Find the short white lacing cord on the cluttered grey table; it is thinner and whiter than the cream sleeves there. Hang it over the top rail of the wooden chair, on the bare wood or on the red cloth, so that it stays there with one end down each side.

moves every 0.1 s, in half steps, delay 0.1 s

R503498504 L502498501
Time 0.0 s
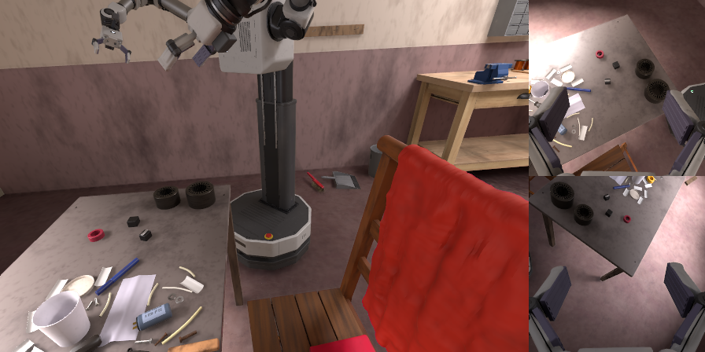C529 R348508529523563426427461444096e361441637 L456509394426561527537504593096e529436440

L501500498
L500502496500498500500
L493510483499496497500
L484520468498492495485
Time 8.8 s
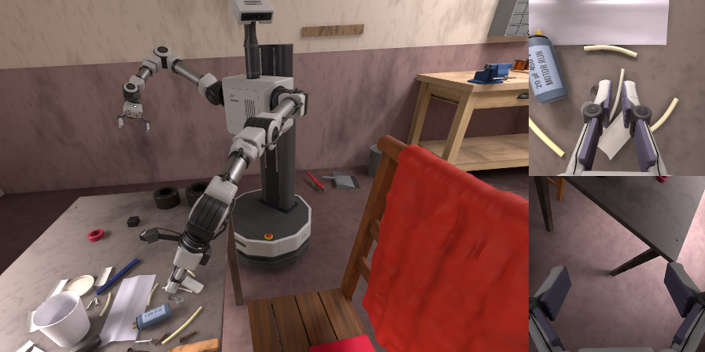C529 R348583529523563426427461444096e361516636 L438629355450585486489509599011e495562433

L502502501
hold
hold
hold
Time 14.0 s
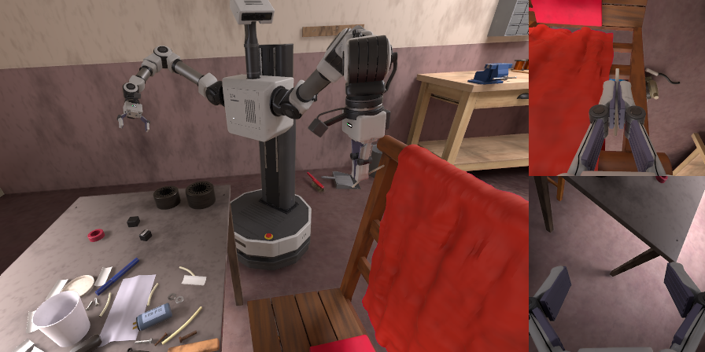C529 R348583529523563426427461444096e361516636 L548563368510599502481500598002e556510445

L544494505
L539484507501500498500
L526474506501500494500
L511466505503500490500
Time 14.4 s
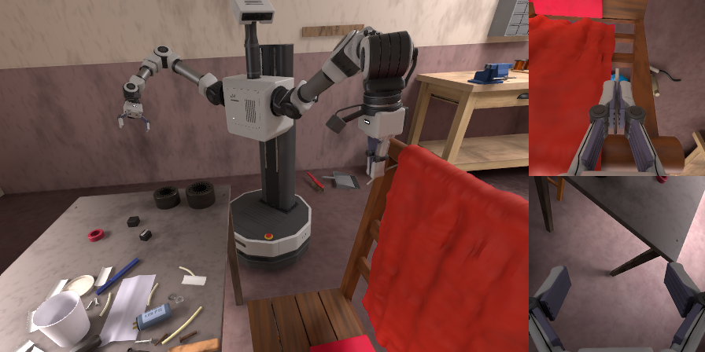C529 R348583529523563426427461444096e361516636 L556561369510599502481500598002e561511446

L503462504502500486500
L503466504503500479500
L505476504505500476500
L505486504504500478500
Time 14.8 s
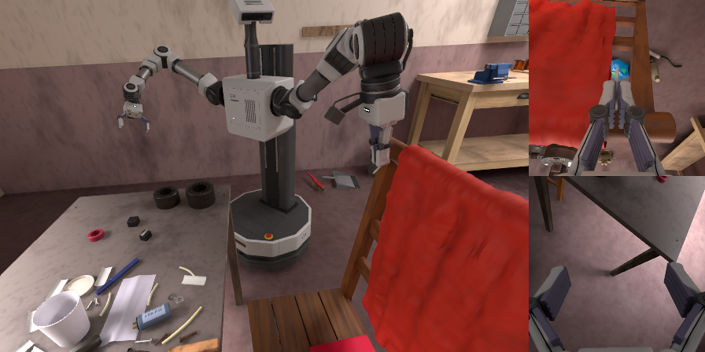C529 R348583529523563426427461444096e361516636 L557555369522598504481500598002e556509445

L504494502503500484500
L504496502503500490500
L501498503
hold
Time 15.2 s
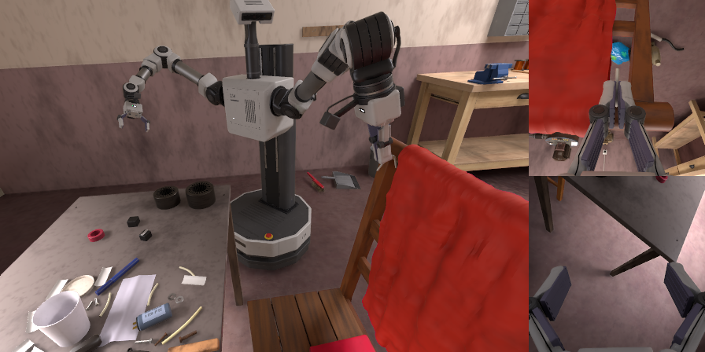C529 R348583529523563426427461444096e361516636 L558554369532595507481500598002e551509443

hold
hold
L503498504500500496500
L503500504501500489500
L503500504502500487500
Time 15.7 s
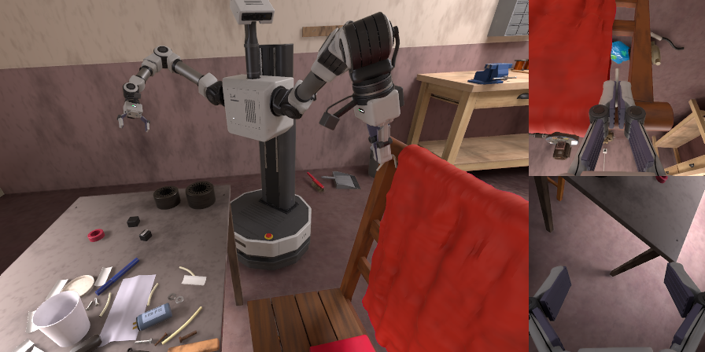C529 R348583529523563426427461444096e361516636 L558554369533594507481500598002e551509443

L503498504503500490500
L503498504502500492500
L504498502502500492500
L503500504501500494500
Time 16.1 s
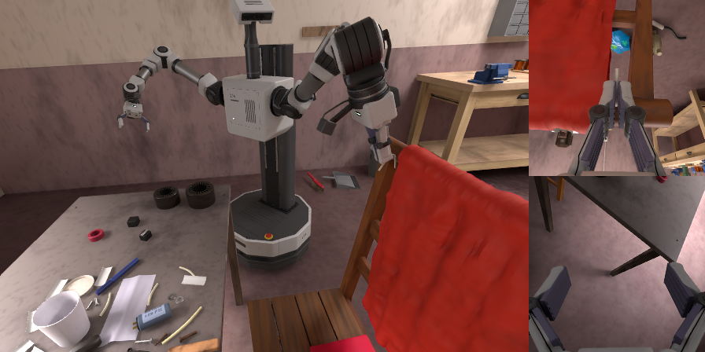C529 R348583529523563426427461444096e361516636 L558554369540591508481500598002e549509443

L501500503500500496500
L503498504500500496500
L503498504500500496500
hold
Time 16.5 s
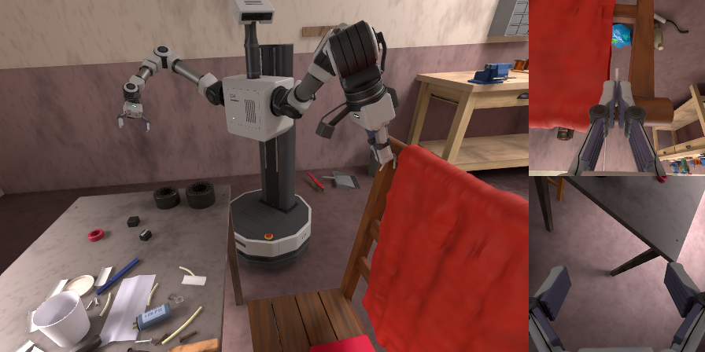C529 R348583529523563426427461444096e361516636 L558554369544590508481500598002e548510442

L501498503501500498500
L501498503501500498500
hold
L501500503501500498500
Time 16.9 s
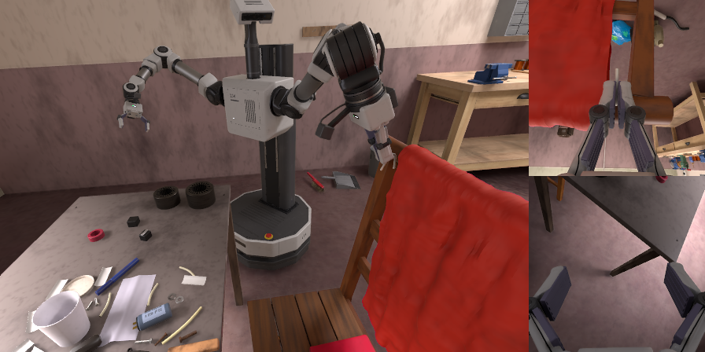C529 R348583529523563426427461444096e361516636 L558554369545589509481500598002e547510442

hold
hold
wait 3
L504498502
hold
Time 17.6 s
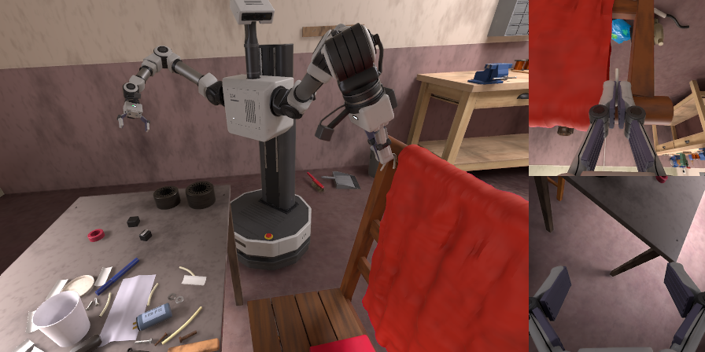C529 R348583529523563426427461444096e361516636 L558554369546588509481500598002e547510442

hold
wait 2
L498498504
L490492502498500504500
L482484500498500508500
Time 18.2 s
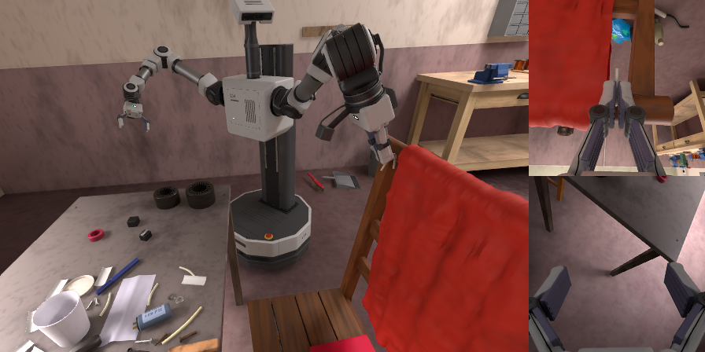C529 R348583529523563426427461444096e361516636 L558554369546588509481500598002e547510442

L482468500497500512500
L487454500496500513500
L497442505497500516500
L509442509497500516500
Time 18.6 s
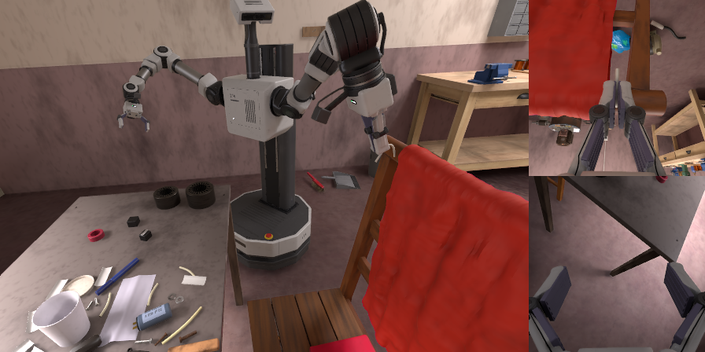C529 R348583529523563426427461444096e361516636 L555547369538592507481500598002e545509442

L524454514498500519500
L537474515498500519500
L543494516498500514500
L541506515497500510500
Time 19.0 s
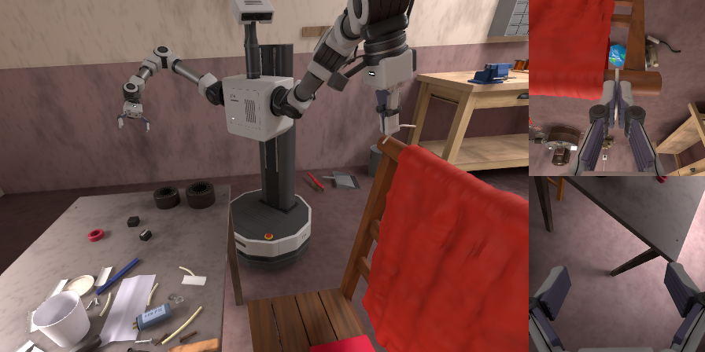C529 R348583529523563426427461444096e361516636 L560539371525597505481500598002e548508443

L530514512
L516516508
L507512503
hold
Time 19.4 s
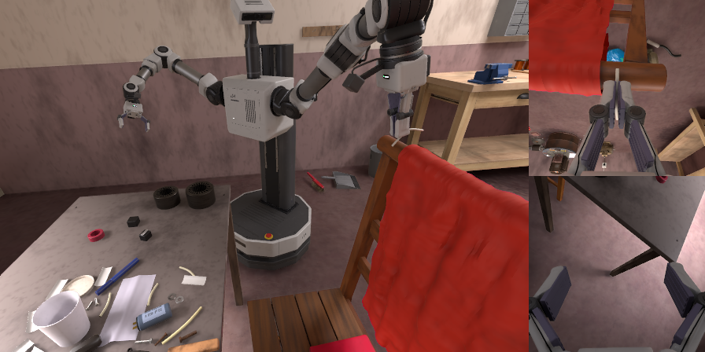C529 R348583529523563426427461444096e361516636 L566542372523597504481500598002e556507447

hold
hold
hold
L488498501499500502500
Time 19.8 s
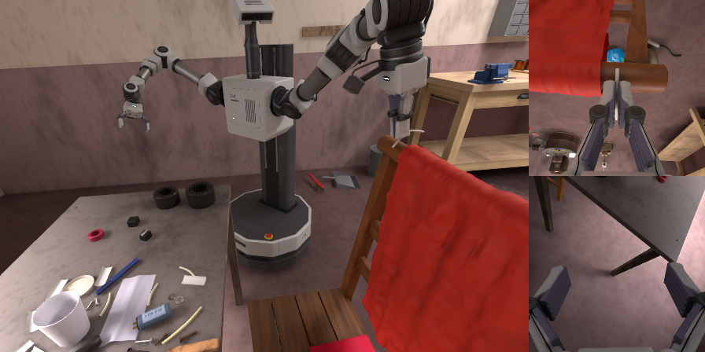C529 R348583529523563426427461444096e361516636 L566542372523597504481500598002e557507447

L475498497498500504500
L457502493498500508500
L443508489498500513500
L440522487497500516500
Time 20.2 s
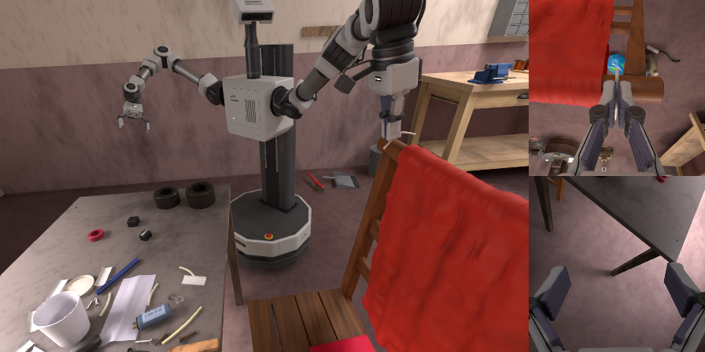C529 R348583529523563426427461444096e361516636 L559543371519598504481500598002e554507446

L444538487496500518500
L467554491497500516500
L490562497497500510500
L512556503
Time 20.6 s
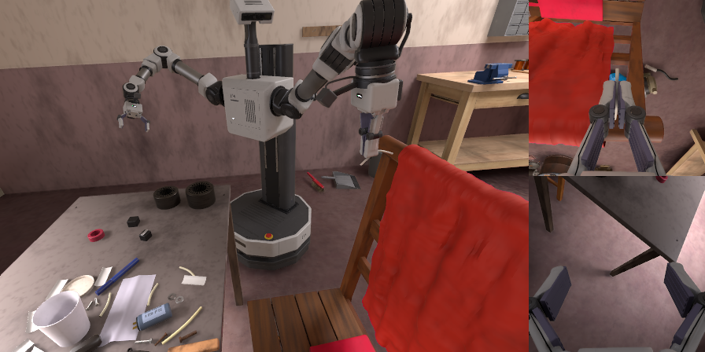C529 R348583529523563426427461444096e361516636 L550552368509600502481500598002e552508445

L526540506
L536516508500500496500
L536494508502500487500
L523480509505500476500
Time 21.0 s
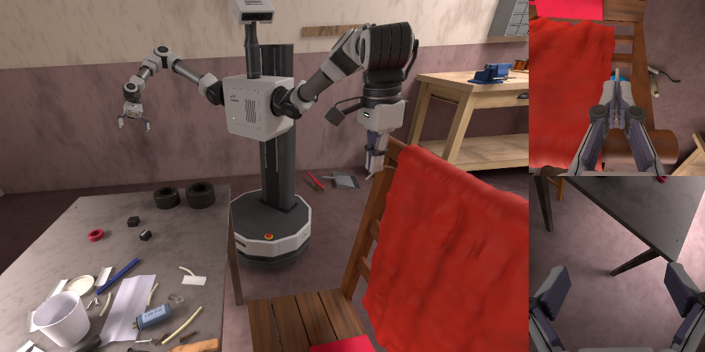C529 R348583529523563426427461444096e361516636 L555559369510600502481500598002e560510446

L511476505507500468500
L505480504507500468500
L505486504505500471500
L505492504504500478500
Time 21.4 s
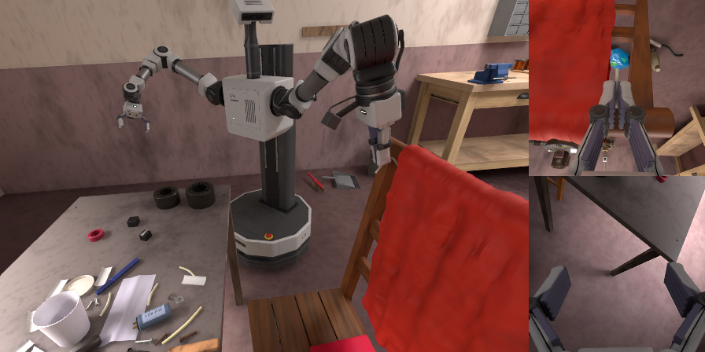C529 R348583529523563426427461444096e361516636 L558555369530595506481500598002e554509444

L504496502504500482500
L504498502502500487500
L503500504501500489500
L505498504501500494500
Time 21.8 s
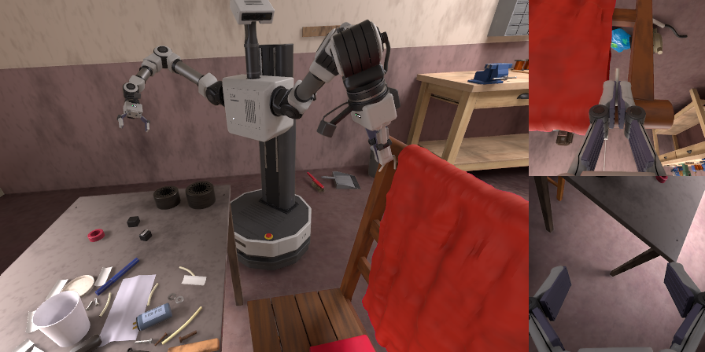C529 R348583529523563426427461444096e361516636 L558555369541591508481500598002e549509443

L505498504501500494500
hold
L501500503502500496500
L503498504502500496500
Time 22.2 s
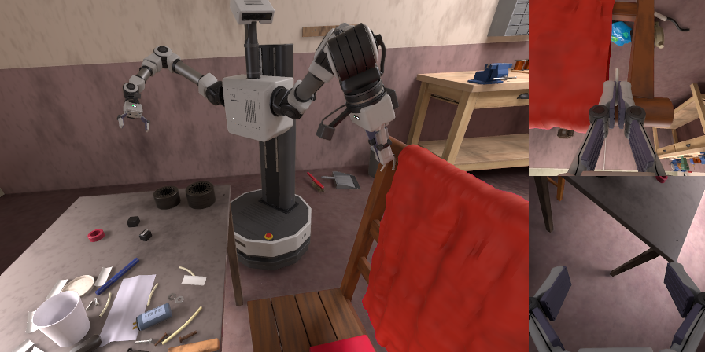C529 R348583529523563426427461444096e361516636 L559554370544589508481500598002e549509443

L504498502500500496500
hold
L503500504501500498500
L503500504501500498500
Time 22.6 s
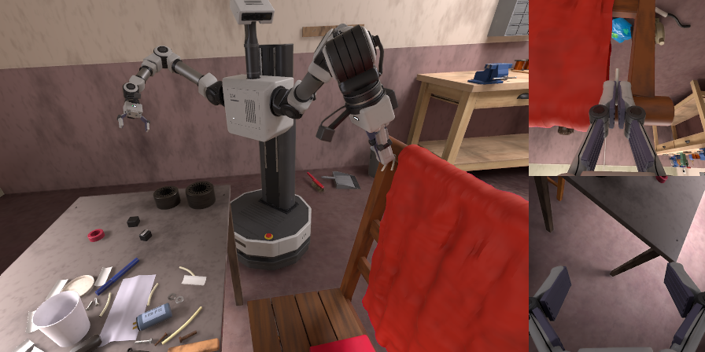C529 R348583529523563426427461444096e361516636 L559554370547588509481500598002e548509443

hold
L501498503499500497500
hold
L503498504501500498500
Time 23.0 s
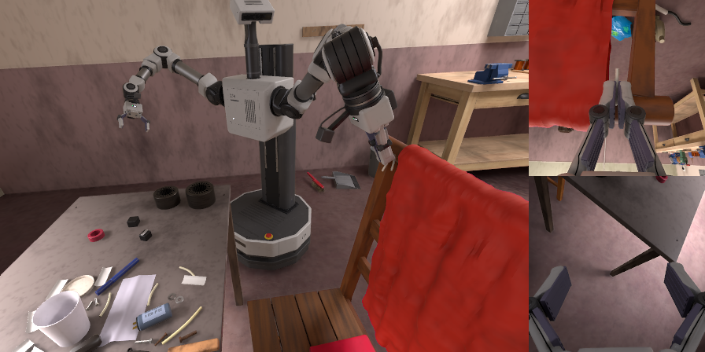C529 R348583529523563426427461444096e361516636 L559555370548587509481500598002e548509442

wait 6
L504500502
hold
hold
hold
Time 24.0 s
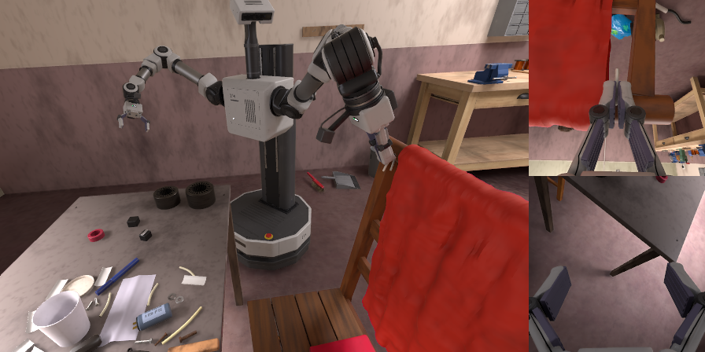C529 R348583529523563426427461444096e361516636 L560555370548587509481500598002e547510442

L493494501497500510500
L487486500495500520500
L484470501496500522500
L486454502496500518500
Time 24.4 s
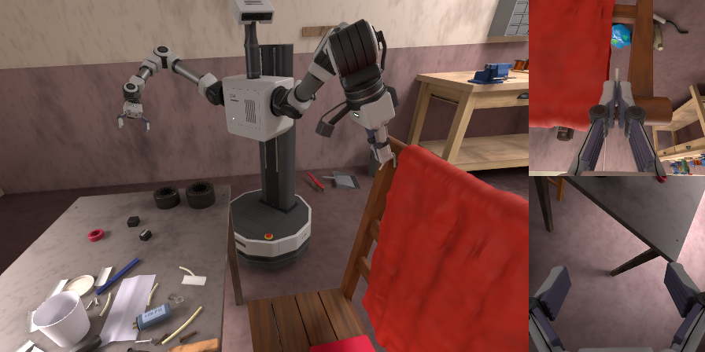C529 R348583529523563426427461444096e361516636 L558553369541591508481500598002e548509443

L494442504497500516500
L505440507496500518500
L523452513497500521500
L539470516497500521500
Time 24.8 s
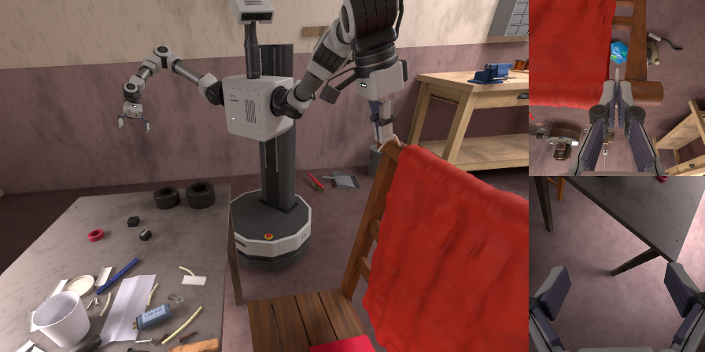C529 R348583529523563426427461444096e361516636 L557542370528596505481500598002e547508443

L545490517497500516500
L543506516497500510500
L530514512
L517516506
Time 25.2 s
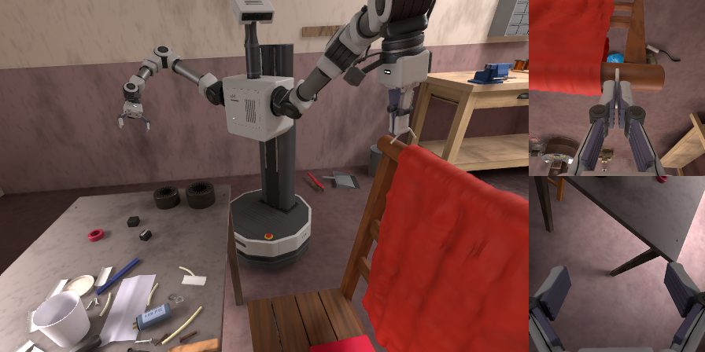C529 R348583529523563426427461444096e361516636 L566540373518598503482500598002e556507447

L507512503
hold
hold
hold
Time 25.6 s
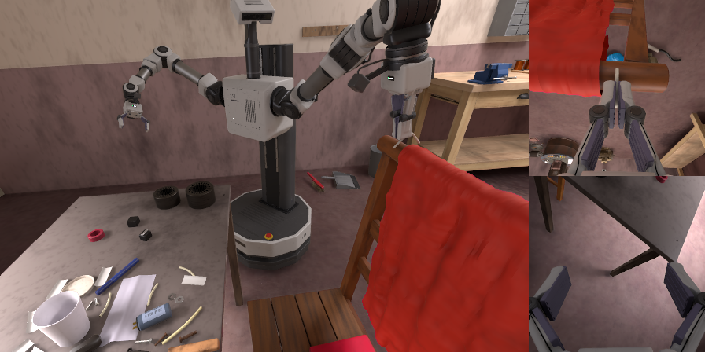C529 R348583529523563426427461444096e361516636 L567543373519598503481500598002e560507448

hold
hold
L498498504
hold
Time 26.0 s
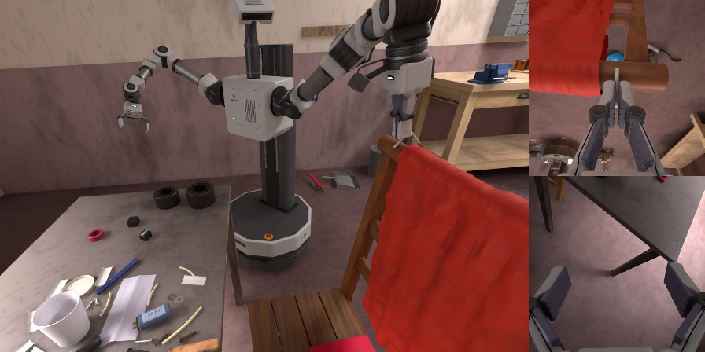C529 R348583529523563426427461444096e361516636 L567543373519598503481500598002e560507448

hold
hold
hold
hold
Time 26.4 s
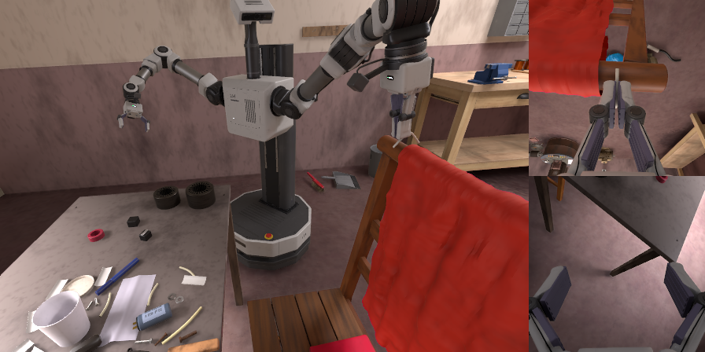C529 R348583529523563426427461444096e361516636 L567543373519598503481500598002e560507448

hold
hold
hold
hold
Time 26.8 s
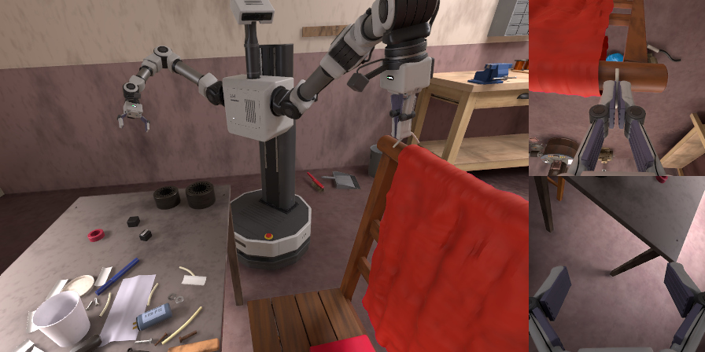C529 R348583529523563426427461444096e361516636 L567543373519598503481500598002e560507448

hold
hold
hold
L499504502499500502500
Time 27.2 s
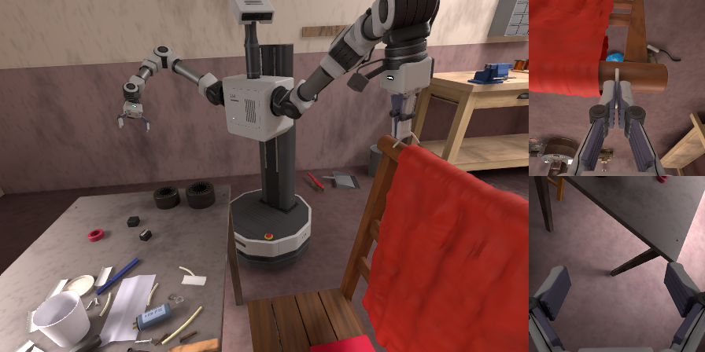C529 R348583529523563426427461444096e361516636 L567543373519598503481500598002e560507448

L499510502500500504500
L498514504499500506500
L498514504498500508500
L498514504498500508500
